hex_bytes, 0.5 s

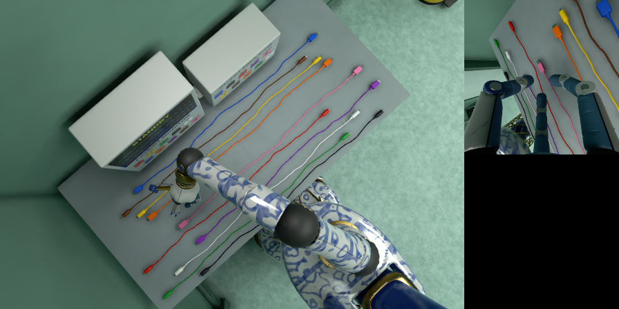R -169 1132 -77, -23 83 -51, 32 56 77, 29, tips 0 -23 146, 20 11 147, -20 11 147. Base. Camera 1274, 0 100 8, 100 0 0

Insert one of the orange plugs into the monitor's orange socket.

A92756B3CAB0A4CAC2CA7800800800800800800800800800800800800
